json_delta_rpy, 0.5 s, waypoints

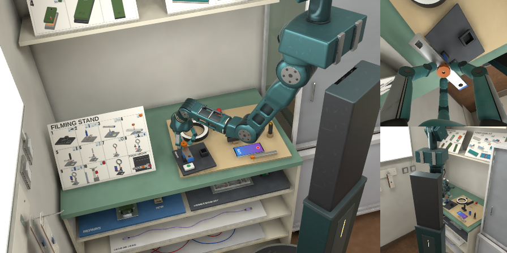R 554 86 131, -1 0 -100, -99 11 1, 34, tips 0 -25 153, 22 13 153, -22 13 153. Base. Camera -513 991 1375, 58 -51 -64, -71 -70 -7

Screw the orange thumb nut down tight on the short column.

{"arm": {"position": {"x": 0.5, "y": -0.1, "z": -1.1}, "rotation": {"roll": 0.3, "pitch": -0.2, "yaw": -5.9}, "grip": 0.07, "thumb": {"thumb_x": 0.0, "thumb_y": 10.7, "thumb_z": -2.3}, "index": {"index_x": -11.1, "index_y": -6.8, "index_z": -3.7}, "middle": {"middle_x": 11.2, "middle_y": -6.3, "middle_z": -3.8}}}
